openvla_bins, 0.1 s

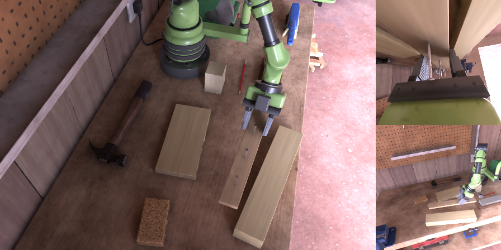R 178 4 881, -21 91 35, 92 31 -24, 44. Camera 796, 0 -62 -78

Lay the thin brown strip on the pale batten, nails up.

136 134 123 128 129 130 93
